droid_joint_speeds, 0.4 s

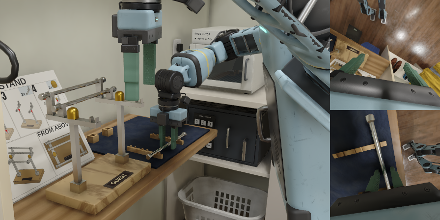R joints 79 64 -94 118 70 -75 -13, 357 -305 30, -1 0 -100, -94 34 1, 30. L joints 140 51 -106 127 -61 88 -108, 321 206 334, 0 0 -100, 0 100 0, 110. Torso joints 504. Base. Camera 181 787 462, 16 -95 -28, -98 -17 2

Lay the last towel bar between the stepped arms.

[0.00, 0.00, 0.00, 0.00, 0.00, 0.00, 0.00, 1.00, 0.00, 0.00, 0.00, 0.00, 0.00, 0.00, 0.00, 0.00, 0.000, 0.000, 0.000, 0.000]
